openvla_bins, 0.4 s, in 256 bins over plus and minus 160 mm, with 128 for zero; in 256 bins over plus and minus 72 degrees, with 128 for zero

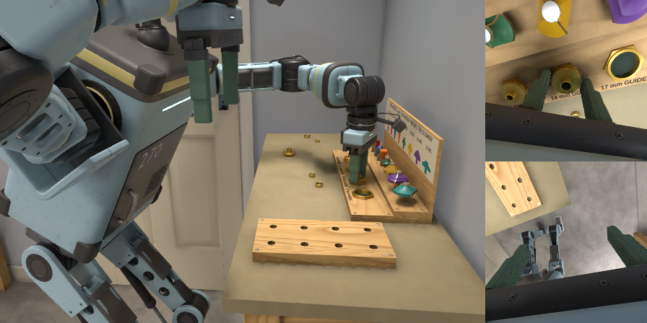R -32 -78 505, 4 94 33, -25 33 -91, 110. L 289 32 949, 4 94 34, -58 29 -76, 44. Base. Camera 396, -4 -94 -33

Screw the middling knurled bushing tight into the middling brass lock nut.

128 128 128 128 128 128 255 128 128 128 125 49 100 101 128 128 128
